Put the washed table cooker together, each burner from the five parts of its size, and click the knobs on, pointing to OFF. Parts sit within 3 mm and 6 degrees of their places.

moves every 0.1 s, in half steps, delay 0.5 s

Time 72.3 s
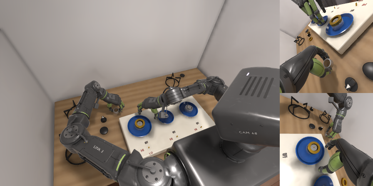C548 R517665360500600499408501540076t515501624i524592625m506592625r490540566l478539559e608631386 L469682379500600500401500488032t515476624i524430626m506430625r490459556l478458551e444626305

R585510570 L605470481e512490526
R584510568 L606474481e516486531
R584512568 L605478481
R584514568 L605482481
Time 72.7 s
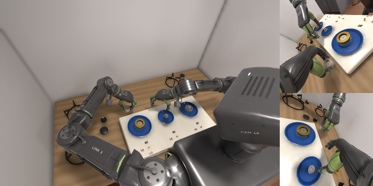C548 R536666375500600499408501539078t515500624i524593625m506593625r490540566l478539559e632630385 L488671375500600500401500488032t515476624i524430626m506430625r490457556l478458551e443623304

R584514568 L605486481
R584516566500498500500e549484466 L603494482
R582518567e540486470 L591502485
R582518567e527492477 L571510487
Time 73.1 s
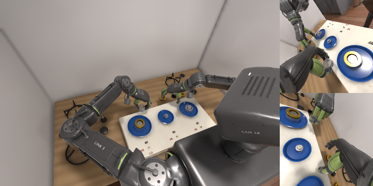C548 R554668391500600499408500539078t515500624i524593625m506593625r490540566l478539559e653628378 L511664372500600500401500488032t515476624i524430626m506430625r490457556l478458551e446620309

R580520567e522496480 L545516489
R579522565 L523518493
R579524564502500500500 L509512494
R576528562 L501506496
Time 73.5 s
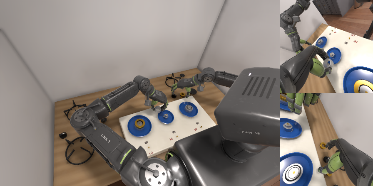C548 R570671404500600499408500539078t515500624i524593625m506593625r490540566l478539559e666625369 L531662368500600499401499488032t515476624i524430626m506430625r490457556l478458551e452619319

R566528554
R553530543
R533526527
R517520512
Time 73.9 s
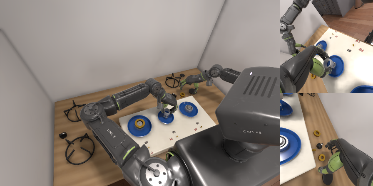C548 R588676419500600498408500539078t515500624i524593625m506593625r490540566l478539559e671623365 L544665366499600499401499488032t515476624i524430626m506430625r490457556l478458551e458620325

R505510503
hold
hold
R500498498
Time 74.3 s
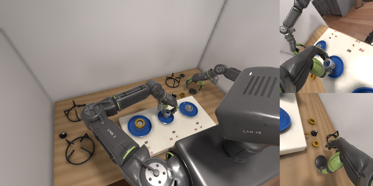C548 R605684433499600499408500539078t515500624i524593625m506593625r490540566l478539559e671626365 L545666366500600499401500488032t515476624i524430626m506430625r490457556l478458551e458620325

hold
hold
hold
hold
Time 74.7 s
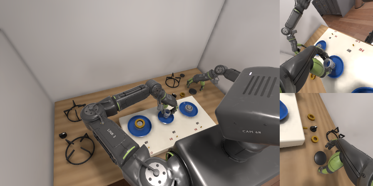C548 R608687435500600499408500539078t515500624i524593625m506593625r490540566l478539559e670627365 L545666366500600499401500488032t515476624i524430626m506430625r490457556l478458551e458620325

R497496495 L497498497
R495496495 L495498495
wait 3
L500502498
L497508497501500498500
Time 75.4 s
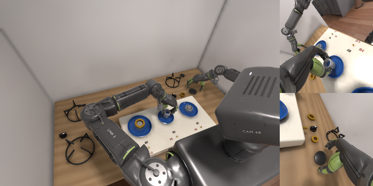C548 R608687435500600499408500539078t515500624i524593625m506593625r490540566l478539559e670627365 L545666366500600499401500488032t515476624i524430626m506430625r490457556l478458551e458620325

L497520497
L497530497
L500534498
L500530498
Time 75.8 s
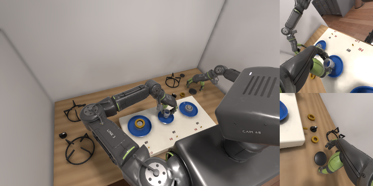C548 R607687435500600499408500539078t515500624i524593625m506593625r490540566l478539559e670627365 L544666366500600499401500488032t515476624i524430626m506430625r490457556l478458551e457620324

L499524496
L497514497
L498506499
hold
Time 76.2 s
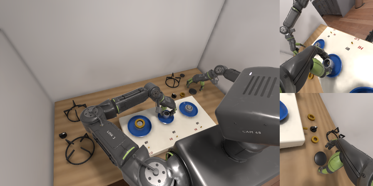C548 R607687435500600499408500539078t515500624i524593625m506593625r490540566l478539559e670627365 L544671366501600500401501488032t515476624i524430626m506430625r490457556l478458551e457623323

hold
R499510496 Lt501490498i500506498m499506498
R499524496 Lt500497500i500502500m500502500
R498532499 Lt500501500i500499500m500499500
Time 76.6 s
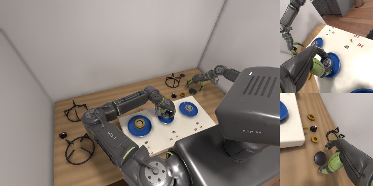C548 R607687435500600499408500539078t515500624i524593625m506593625r490540566l478539559e670627365 L544676366501600500401501488032t515476624i524430626m506430625r490457556l478458551e457626323

R498528499t500507500i500494500m500494500 Lt500503500i499497500m501497500
R497520497t500513500i500488500m500488500 Lt500505500i499495500m500495500
R500512498t500513500i500488500m500488500 Lt500507500i500492500m500493500r500502504l500502504
Rt500511500i500489500m500489500 Lt500505500i500494500m500495500l500501503
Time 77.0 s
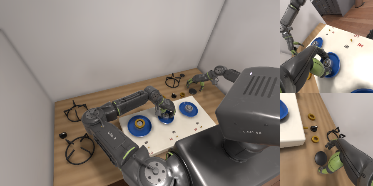C548 R607689435500600499408500539078t515500624i524593625m506593625r490540566l478539559e670627365 L544676366501600500401501488032t515476624i524430625m506429625r490457556l478458551e457626323

Rt500502500i500501500m500501500 Li500497500m500498500r500502507l501502506
R499498496t501507500i499500500m500500499r500500498l501500498 Lr500500504l501500503
Rt501513499i499498500m500497499r500500497 Li500501500r500500502l500500503
Rt501512499i499496500l501501497 Lr500500502l500500502
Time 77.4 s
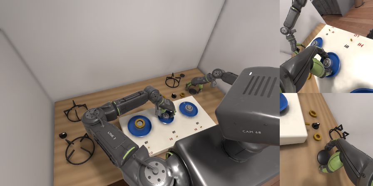C548 R607695435500600499408500539061t515509624i524585625m506585625r490540566l478539559e668630366 L544676366501600500401501488040t515480624i523426626m507425625r490457556l478458551e457626323

Rt500513498i500491499m500491499r500500497
Ri500490499m500490499r500500497l501500498
Rl500500498 Lr500500502l500500501
R500494498t500514499r500500497l500500498 L499494496
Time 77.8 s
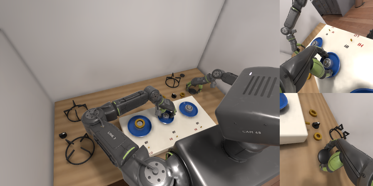C548 R607695435500600499408500539056t515512624i524582625m506583625r490540565l478539559e668630366 L544676366501600500401501488048t515484624i523421626m506422625r490459562l479460556e457626323

R499476496 L499478496e499486502
R494454493i499494500m500493499r500501497l500501498 L495460497r500501501l501501501e497474503
R477434481 L479448497502498500500e486470491
R459426465 L458444496500496500500
